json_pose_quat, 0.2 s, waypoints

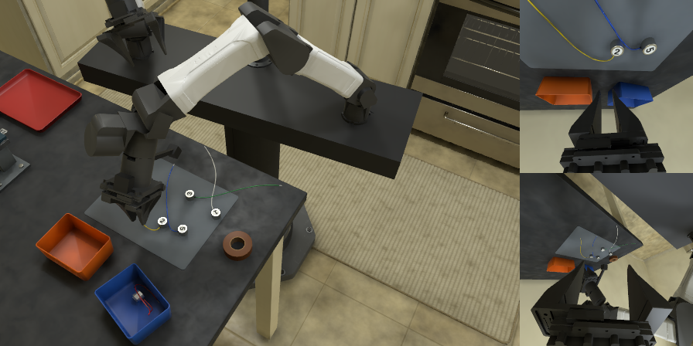R 213 -153 204, 37 51 -78, -56 79 26, 75. L 521 -11 74, 59 0 -81, -4 100 -3, 20. Camera 894 413 876, -56 -25 -79, -40 92 0
{"right": {"position": [0.213, -0.153, 0.204], "rotation": [0.259, -0.245, 0.910, 0.211], "gripper": 0.075}, "left": {"position": [0.521, -0.011, 0.074], "rotation": [0.311, -0.022, 0.950, -0.007], "gripper": 0.020}}

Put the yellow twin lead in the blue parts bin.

{"right": {"position": [0.213, -0.152, 0.204]}, "left": {"position": [0.493, -0.036, 0.063], "rotation": [0.296, -0.056, 0.953, 0.003]}}
